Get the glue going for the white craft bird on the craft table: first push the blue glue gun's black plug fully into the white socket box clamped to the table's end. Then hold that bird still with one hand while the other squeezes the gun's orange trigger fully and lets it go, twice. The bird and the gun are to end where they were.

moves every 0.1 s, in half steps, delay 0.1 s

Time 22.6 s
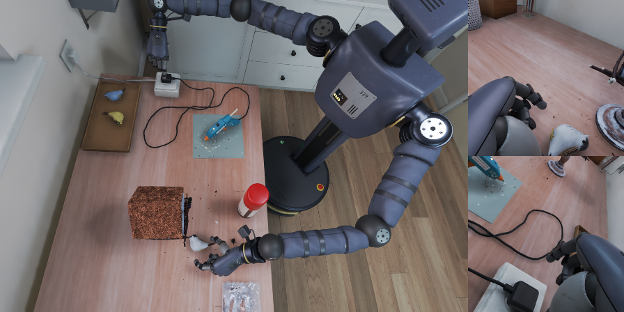C564 R456693438502600500498500400055t515498625i515592626m506544575r490540566l478539559e527651482 L505711267441571540556500583047t515495625i515411625m506456574r490460566l479461559e626673280

R535512476499522477500t500502500i500499500r500501500
R537512477500524475500
R538514475501524473500r500500501
R538516475501524473500m500500501
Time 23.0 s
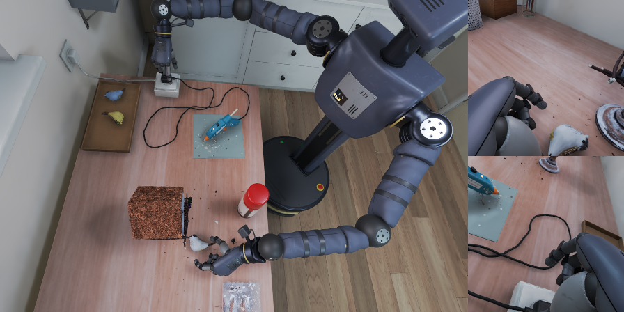C564 R464696433519598498482502402046t515506625i515588626m506544574r490541566l478539559e529652485 L505711267441571540556500583047t515495625i515411625m506456574r490460566l479461559e626673280

R538514475500524475500
R540514475500524475500e509492516
R540514475498524474500
R539514477498524474500
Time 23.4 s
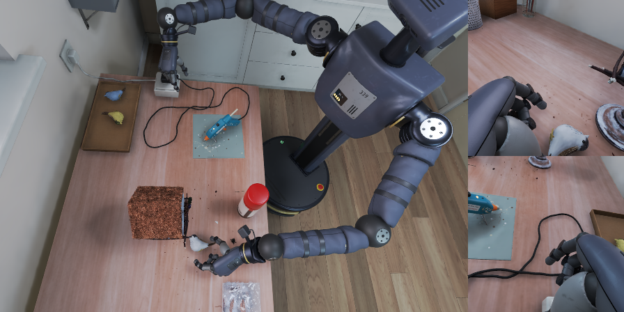C564 R473699427538592494466508406047t515505625i515589626m506544575r490540566l478539559e531651488 L505711267441571540556500583047t515495625i515411625m506456574r490460566l479461559e626673280

R540516475500524475500
R538516475500524475500
R539516477500522475500
R539516477500522475500
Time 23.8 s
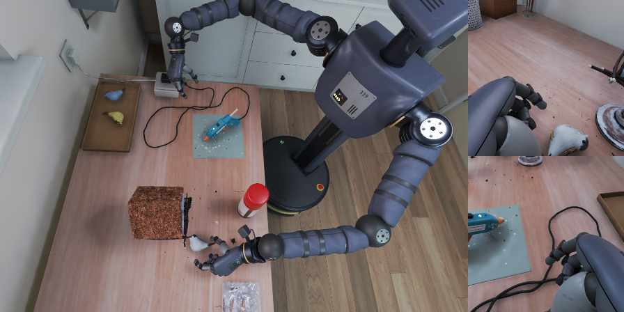C564 R482702421553584485451515414047t515505625i515589626m506544575r490540566l478539559e534650491 L505711267441571540556500583047t515495625i515411625m506456574r490460566l479461559e626673280

R539514477500524475500
R540516475500524475500
R540516475498524474500
R539516477498524474500
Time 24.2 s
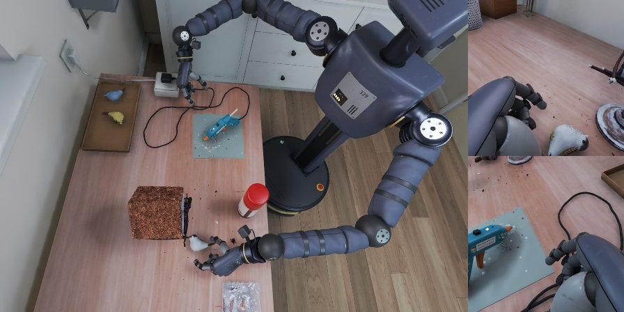C564 R491705416564572475441526424047t515505625i515589626m506544575r490540566l478539559e536650494 L505711267441571540556500583047t515495625i515411625m506456574r490460566l479461559e626673280

R541516478501524473500
R542516476501524473500
R541516478500524475500
R541516478500522475500
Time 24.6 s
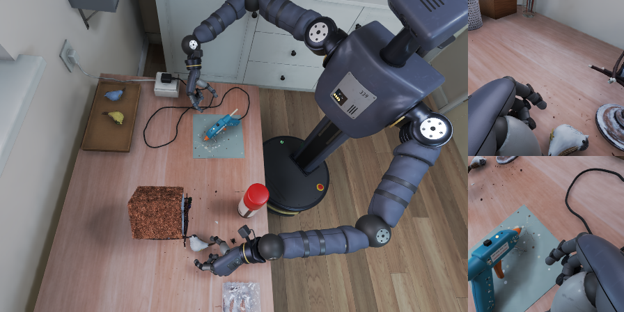C564 R501708410572558462434538435047t515505625i515589626m506544575r490540566l478539559e538649496 L505711267441571540556500583047t515495625i515411625m506456574r490460566l479461559e626673280

R539516477499522477500
R537514479499522477500
R530510485500516481500
R520508490500510487500
